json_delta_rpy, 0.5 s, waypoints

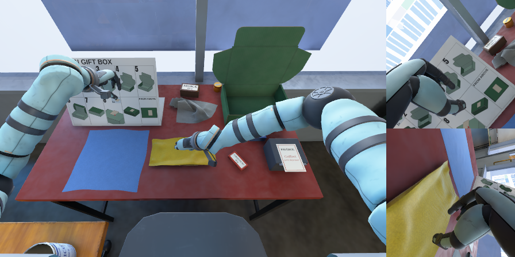R 438 32 848, 46 0 -89, -1 100 0, 27, tips 13 12 104, 12 67 105, 5 37 62. L 527 257 1063, 17 -3 -99, -97 16 -17, 14, tips 12 -21 105, 13 -58 105, 6 -37 62. Base. Head 0 52. Camera 88 1 1463, 58 0 -81, 0 -100 0

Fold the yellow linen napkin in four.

{"right": {"position": {"x": 2.0, "y": 11.8, "z": -26.6}, "rotation": {"roll": -0.1, "pitch": 5.3, "yaw": 0.0}, "thumb": {"thumb_x": 0.1, "thumb_y": -0.1, "thumb_z": 0.0}, "index": {"index_x": 0.0, "index_y": 0.1, "index_z": 0.0}, "middle": {"middle_x": -0.1, "middle_y": -0.8, "middle_z": 0.3}}, "left": {"position": {"x": -0.4, "y": 0.0, "z": -0.4}, "rotation": {"roll": 0.0, "pitch": -0.1, "yaw": 0.3}, "thumb": {"thumb_x": 0.0, "thumb_y": -0.1, "thumb_z": 0.0}, "index": {"index_x": -0.1, "index_y": -0.8, "index_z": 0.3}, "middle": {"middle_x": 0.0, "middle_y": 0.0, "middle_z": 0.1}}, "base": {"forward": 0.3, "left": 0.6, "turn_left": 0.0}}
